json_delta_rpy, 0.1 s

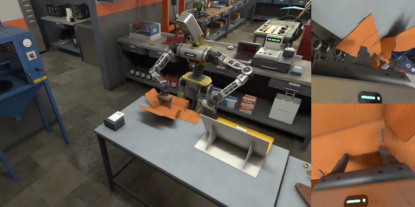R 436 -34 815, 1 0 -100, 6 -100 0, 90. L 399 276 862, 26 -60 -76, 63 -50 60, 0. Base. Camera 1669 894 1883, -63 -53 -56, -63 78 -3

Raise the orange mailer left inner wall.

{"left": {"position": {"x": -11.4, "y": 9.9, "z": -2.6}, "rotation": {"roll": -0.6, "pitch": 2.5, "yaw": 2.7}}}
